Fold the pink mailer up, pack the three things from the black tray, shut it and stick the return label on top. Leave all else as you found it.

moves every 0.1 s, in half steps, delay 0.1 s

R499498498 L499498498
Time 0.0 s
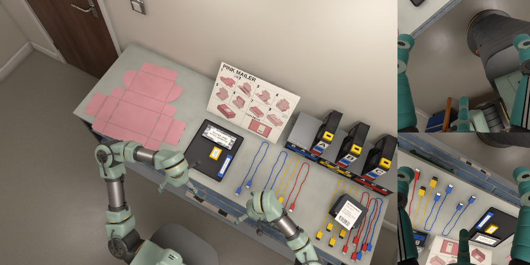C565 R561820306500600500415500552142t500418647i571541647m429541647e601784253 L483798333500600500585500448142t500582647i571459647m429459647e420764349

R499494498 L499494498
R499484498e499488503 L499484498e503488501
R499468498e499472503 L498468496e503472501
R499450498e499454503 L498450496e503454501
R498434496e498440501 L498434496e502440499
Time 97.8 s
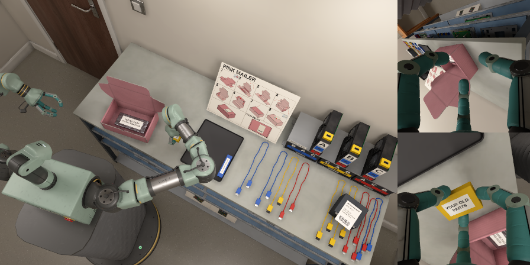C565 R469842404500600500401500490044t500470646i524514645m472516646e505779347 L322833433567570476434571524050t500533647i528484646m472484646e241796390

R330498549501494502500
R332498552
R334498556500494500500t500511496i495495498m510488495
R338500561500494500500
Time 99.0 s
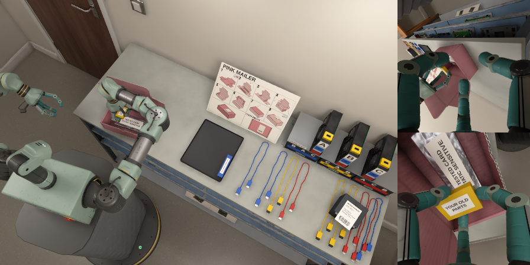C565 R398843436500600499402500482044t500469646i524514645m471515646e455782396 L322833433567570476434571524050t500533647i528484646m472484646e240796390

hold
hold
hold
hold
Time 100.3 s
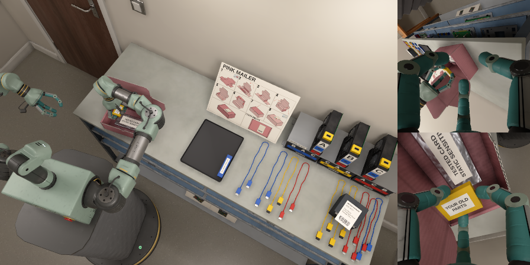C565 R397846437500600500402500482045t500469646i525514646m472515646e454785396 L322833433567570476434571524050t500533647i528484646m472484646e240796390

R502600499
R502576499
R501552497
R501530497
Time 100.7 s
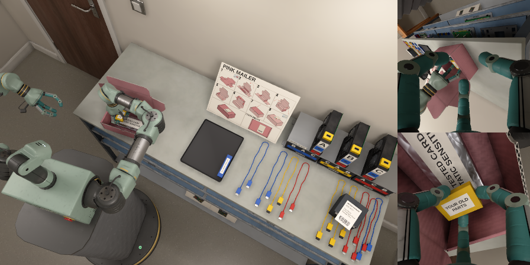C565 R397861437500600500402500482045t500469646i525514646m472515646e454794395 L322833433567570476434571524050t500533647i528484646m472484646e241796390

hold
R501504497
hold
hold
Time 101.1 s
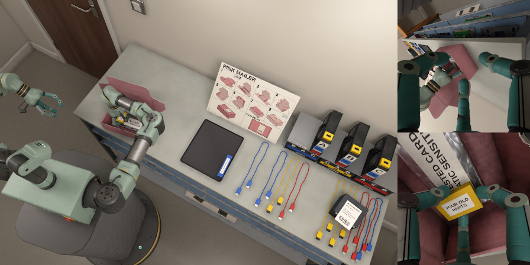C565 R397863437500600500402500482045t500469646i525514646m472515646e453795395 L322833433567570476434571524050t500533647i528484646m472484646e241796390

R502498499
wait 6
R501498497500500500500
Rt499510497i498496499m510490496
Rt500505498i499498499m505495498
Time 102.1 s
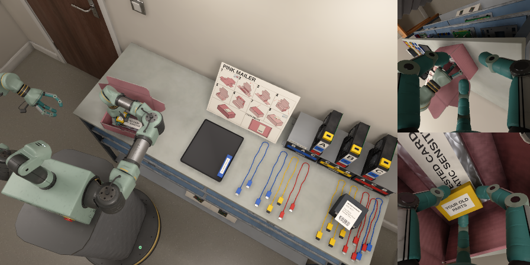C565 R397863437500600500402500482045t500469646i525514646m472515646e453795396 L322833433567570476434571524050t500533647i528484646m472484646e241796390

Rt500499500i500501500m499500500
Rt500498500i501501500m498501500
Rt500497500i502502500m497501500
Rt500497500i504502500m497501500
Rt500492500i509505500m493504500
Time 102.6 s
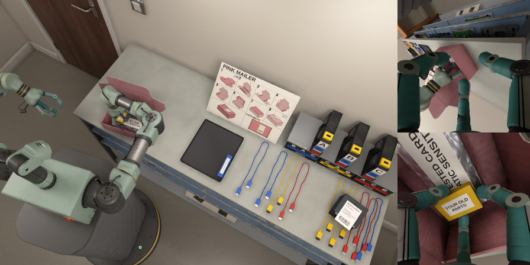C565 R397863437500600500402500482049t500466646i526515646m470517646e453795396 L322833433567570476434571524050t500533647i528484646m472484646e241796390

Rt500491501i509505501m492505501
Rt500491500m491506501
Rt500494500i505503501m498502501
R502498496t500497500i505503501m501500500
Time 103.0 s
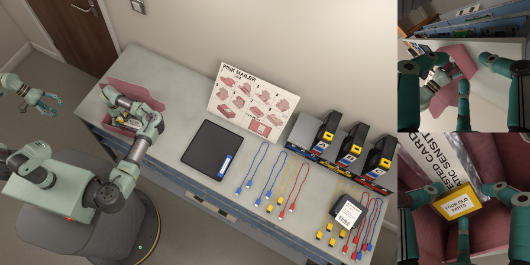C565 R397863438500600500402500482067t500457647i533519646m461522647e453795396 L322833433567570476434571524050t500533647i528484646m472484646e241796390

R502482496t500501500m503498500
R502456496t500503500i505503501
R502420496501498502500i501501500
R502390496i499499500
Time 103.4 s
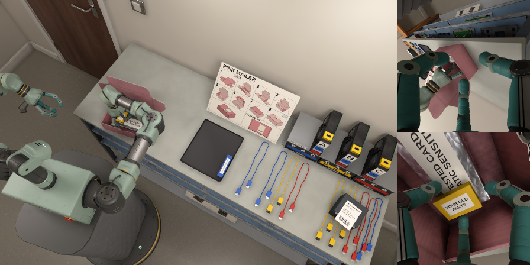C565 R397860437500600500402500482069t500457646i538522647m464521647e454792396 L322833433567570476434571524050t500533647i528484646m472484646e241796390

R518390484501490502500
R543414466500476500500i498499500
R583446444500456500500
R622470420500436500500
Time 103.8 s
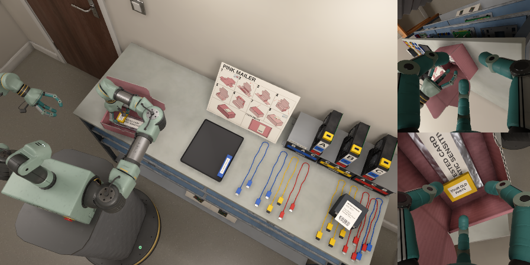C565 R400845435500600501403500475067t500458646i537521647m464521647e460782393 L322833433567570476434572524050t500533647i528484646m472484646e240796390

R656480403500420500500
R677486395500410500500
R684490398500408500500
R677494409498412501500
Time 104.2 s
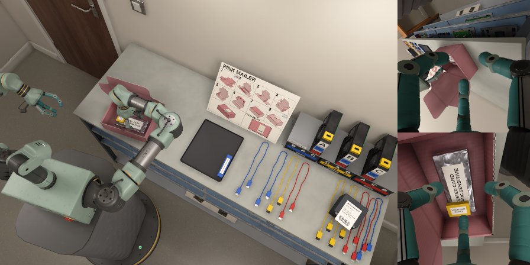C565 R423843422500600501421500439067t500458646i536521647m464521647e483777378 L322833433567570476434572524050t500533647i528484646m472484646e241796390

R671496422497416499500
R664498434499418498500
R662498439499420498500
R661498440500420500500
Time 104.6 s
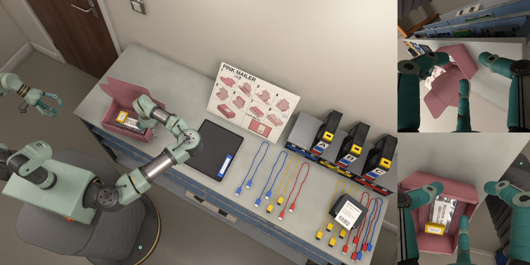C565 R449842410500600500455500411067t500458646i536521647m464521647e499774357 L322833433567570476434571524050t500533647i528484646m472484646e240796390

R662498439500422500500
R661500440500424500500
R661502440500424500500
R659506437500424500500
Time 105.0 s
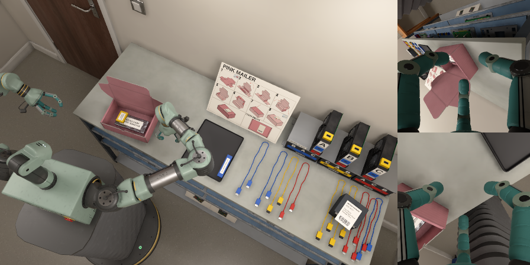C565 R474842402499600500494500400067t500458646i536521647m464521647e508773338 L322833433567570476434571524050t500533647i528484646m472484646e240796390

R656510434500424500500
R655516432500424500500
R654522430500424500500
R652526427502424499500
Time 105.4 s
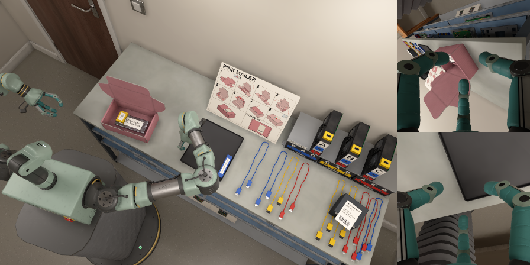C565 R498844392499600500532500405067t500458646i536521647m464521647e512775322 L322833433567570476434571524050t500533647i528484646m472484646e241796390

R651532425502422499500
R650536423501422497500
R649540422501420497500
R646542421499420498500e500514469
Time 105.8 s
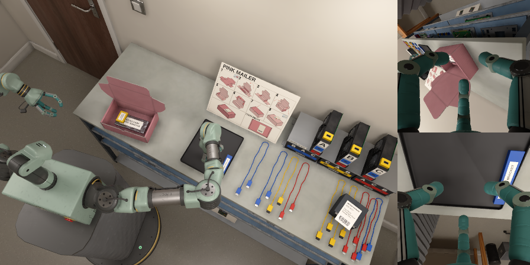C565 R521849381499600500567500426067t500458646i536521647m464521647e512778311 L322833433567570476434571524050t500533647i528484646m472484646e241796390

R619534433499434498500e499508479
R576522455499456498500e499504491
hold
R511500491
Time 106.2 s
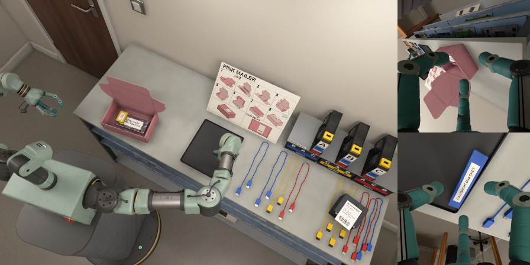C565 R538855372500600499587500451067t500458646i536521647m464521647e513779308 L322833433567570476434571524050t500533647i528484646m472484646e241796390

hold
hold
R497502499
R496526500503498501500
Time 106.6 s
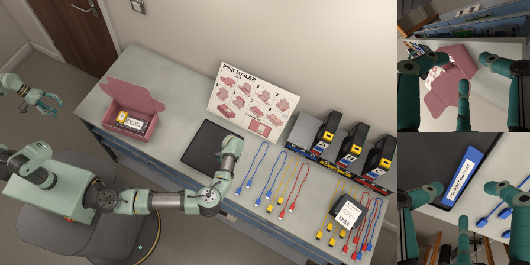C565 R539855371500600499588499453067t500458646i536521647m464521647e512779308 L322833433567570476434571524050t500533647i528484646m472484646e241796390

R493552504503496501500
R495564503
R493560504
R487540506
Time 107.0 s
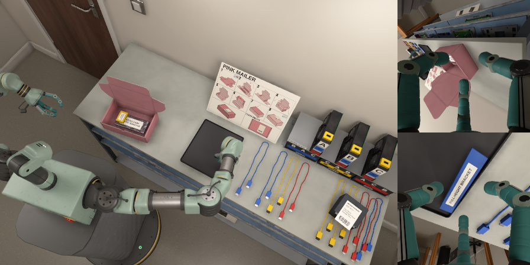C565 R539862372500600500589500454067t500458646i536521647m464521647e513781310 L322833433567570476434571524050t500533647i528484646m472484646e241796390

R474520511
R467506516
R464500518
R472506512500498500500
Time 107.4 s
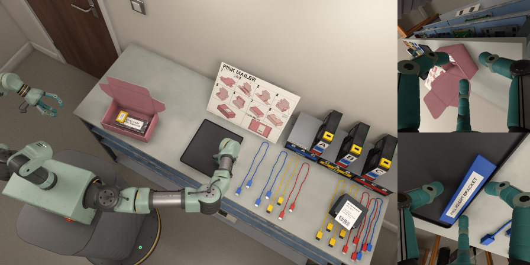C565 R536866374500600500589500454067t500458646i536522647m464521647e513782312 L322833433567570476434571524050t500533647i528484646m472484646e241796390

R483512506i500498499
R491512501
hold
hold
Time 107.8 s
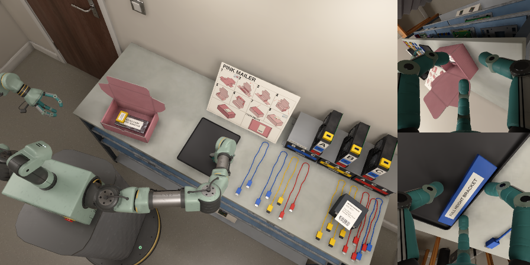C565 R533867375500600500589500455067t500458646i535522646m464521647e513782312 L322833433567570476434571524050t500533647i528484646m472484646e241796390

hold
Ri500498501
Ri500497501
hold
hold
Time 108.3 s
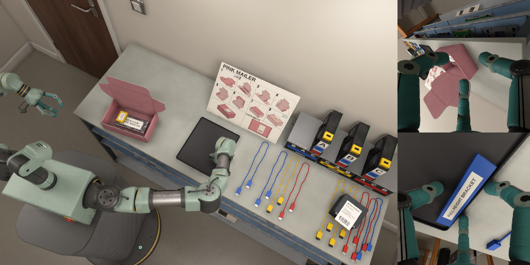C565 R533868375500600500589500455067t500458646i536521647m464521647e513783313 L322833433567570476434571524050t500533647i528484646m472484646e241796390

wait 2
R499498498t500501501
R499488498
R499478498
R501478497t500501500i499499500
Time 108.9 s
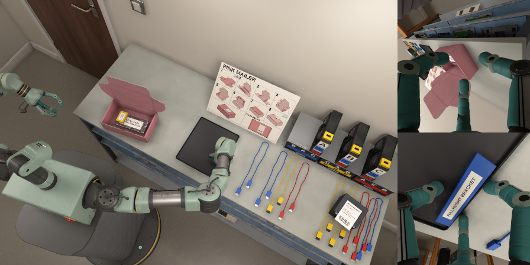C565 R533868375500600500589500455066t500459647i536520647m464521647e513782312 L322833433567570476434571524050t500533647i528484646m472484646e241796390

R497484499i499500500
R490492504i500502500
R479496511t500499500
R472496515
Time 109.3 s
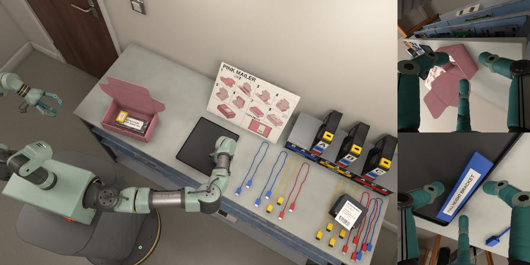C565 R532866375500600500589500455066t500459647i535520647m464521647e513782312 L322833433567570476434571524050t500533647i528484646m472484646e241796390

R467498516
R474498511e498494515
Re498494513
hold
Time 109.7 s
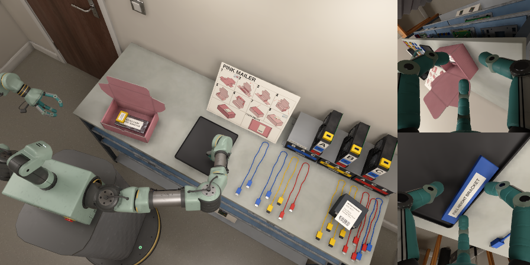C565 R528866378500600500589500455067t500459647i536521647m464521647e513781313 L322833433567570476434571524050t500533647i528484646m472484646e241796390

hold
hold
hold
R494496501i500499499
R489498505
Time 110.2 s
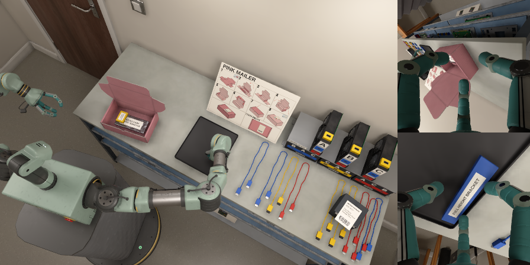C565 R528866378500600500589500455067t500459647i536521647m464521647e513781314 L322833433567570476434571524050t500533647i528484646m472484646e241796390

R485500507
R487502506
R489508505i500500501
R492512503
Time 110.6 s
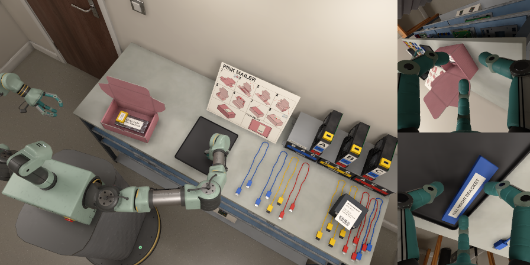C565 R526866379500600500589500455067t500459647i536520646m464521647e512781315 L322833433567570476434571524050t500533647i528484646m472484646e241796390

hold
hold
hold
hold
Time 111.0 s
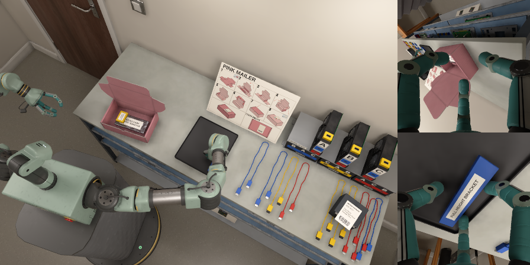C565 R525868380500600500589500455067t500459647i536521647m464521647e512782315 L322833433567570476434571524050t500533647i528484646m472484646e241796390

Rt500505500i496498500m504498500
Rt500506500i495497500
Rt500506500m504498500
Rt500506500i495497500m504498500
Rt500506500i495497500m504498500
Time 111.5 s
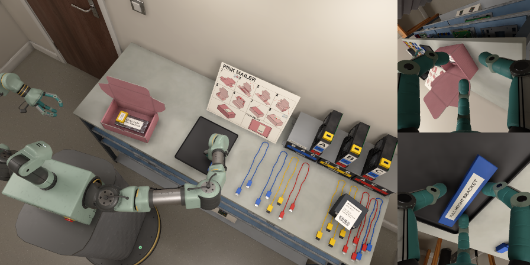C565 R525868380500600500589500455057t500464647i532518647m468519647e512782315 L322833433567570476434571524050t500533647i528484646m472484646e241796390

Rt500506500i495497500m504498500
Rt500506500i495497500m504497500
Rt500506500i495497500m504497500
Rt500506500i495497500m504497500
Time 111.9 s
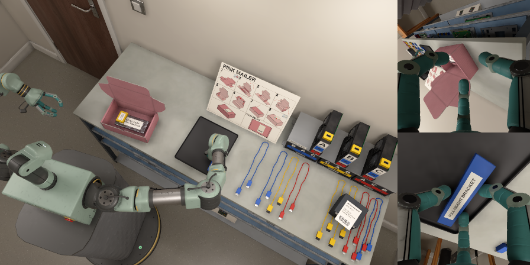C565 R525868380500600500589500455045t500472647i527515647m472516647e512782315 L322833433567570476434571524050t500533647i528484646m472484646e241796390

Ri495497500m504498500
Rt500501499i499499499m505497500
Rm505497500
Rm505497500
Rm505496500
